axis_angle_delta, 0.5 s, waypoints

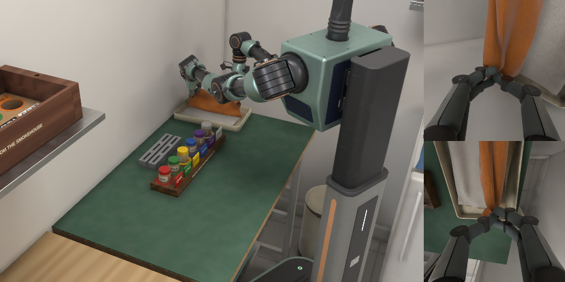R 604 -105 106, -10 10 -99, 52 -84 -13, 0, tips 0 -3 142, 12 7 146, -12 4 144. L 761 2 97, 45 -45 -77, -38 68 -62, 0, tips 0 6 142, 12 -4 145, -12 -6 144. Base. Camera -840 1192 1106, 66 -53 -54, -62 -79 2

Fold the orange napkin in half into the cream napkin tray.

right position: 0.2 -0.3 1.3; rotation: 0.37 -0.92 0.12 3.1; thumb: 0.0 1.4 -0.8; index: 0.0 -1.5 -0.8; middle: 0.0 -1.1 -0.6
left position: 0.2 -0.3 1.3; rotation: -0.19 0.98 0.01 0.2; thumb: 0.0 -1.5 -0.8; index: 0.0 1.4 -0.7; middle: 0.0 1.2 -0.6
base: 0.0 0.0 0.0
